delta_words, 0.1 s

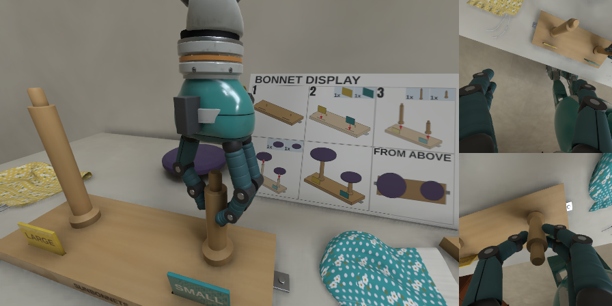R -18 150 187, -1 100 -3, 87 -1 -50, 18, tips 0 -18 145, 12 18 146, -12 17 146. L -344 -89 152, 0 100 0, 100 0 0, 126, tips 0 75 145, 12 -74 147, -12 -74 147. Base. Head 0 23. Camera 264, 0 40 92, 100 0 0

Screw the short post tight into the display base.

R away 1 cw 24 tipright 1 close 15t500516494i500488496m500489496 L right 0 B500500500
